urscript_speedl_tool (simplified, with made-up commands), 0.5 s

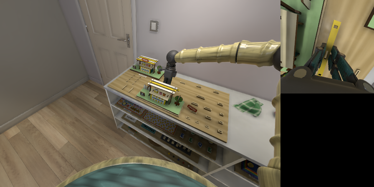R 214 543 668, 0 100 1, 53 0 85, 18. Base. Head 9 44. Camera 630, 0 69 72, 100 0 0

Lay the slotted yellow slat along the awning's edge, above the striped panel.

speedl(in_tool([0.005, -0.072, -0.171, 0.00, 0.00, 0.00]), a=5)
rq_move(237)
set_base([0.000, 0.000, 0.000])
set_head([0.00, 0.00])
